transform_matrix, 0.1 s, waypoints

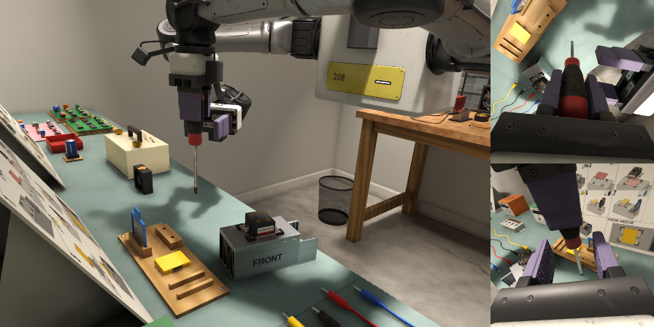R 478 -80 199, 82 57 -5, 57 -82 -1, 52. L 509 -56 238, 2 0 -100, -82 -57 -1, 29. Camera 826 508 368, -58 -74 -34, -80 60 3
right matrix: 0.047 0.572 0.819 0.478 0.026 -0.820 0.572 -0.080 0.999 -0.005 -0.053 0.199; gripper: 0.052
left matrix: 0.567 -0.824 0.016 0.509 -0.824 -0.567 -0.001 -0.056 0.010 -0.013 -1.000 0.238; gripper: 0.029

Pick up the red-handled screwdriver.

right matrix: 0.049 0.571 0.820 0.462 0.028 -0.821 0.570 -0.130 0.998 -0.005 -0.056 0.199
left matrix: 0.703 -0.711 0.008 0.511 -0.711 -0.703 0.001 -0.020 0.005 -0.007 -1.000 0.238; gripper: 0.000
